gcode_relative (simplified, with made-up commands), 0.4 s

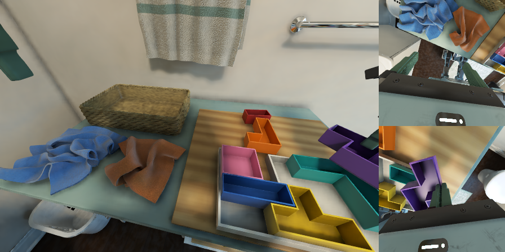R 460 -423 113, 0 0 -100, 43 -90 0, 2. L 414 264 287, 0 0 -100, 0 -100 0, 110. Base. Camera 257 0 327, 78 0 -63, 0 -100 0

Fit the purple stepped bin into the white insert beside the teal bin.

T1 G91 G1 X-28.3 Y29.0 Z-0.4 A0.1 B-0.4 C16.0 S0.2
